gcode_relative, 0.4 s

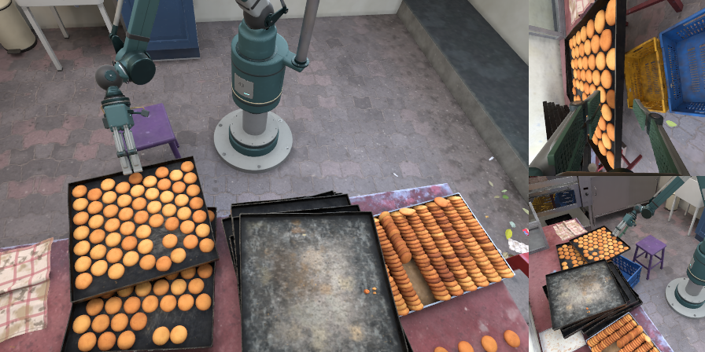R 879 56 53, 47 60 -65, -40 -51 -76, 70. Camera 1141 712 991, -46 -23 -86, -56 83 7

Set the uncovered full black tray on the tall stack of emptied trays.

G91 G1 X19.9 Y26.2 Z-7.0 A13.4 B-10.3 C-1.1 S70.3
